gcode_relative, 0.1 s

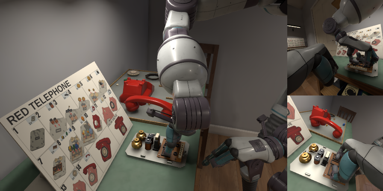R 639 13 16, 16 -11 -98, -63 -78 -2, 15, tips 24 33 134, 26 81 136, 9 56 79. L 578 148 45, 61 -37 -70, -79 -24 -57, 0, tips 29 -54 100, 26 -59 153, 8 -54 93. Base. Camera 924 523 503, -31 -84 -44, -94 34 1

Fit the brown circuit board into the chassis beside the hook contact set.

T1 G91 G1 X0.0 Y0.0 Z0.0 A0.0 B0.0 C0.0 S0.1
T1 M100 (thumb) -0.2 -6.4 2.5
T1 M100 (index) -0.8 5.9 2.8
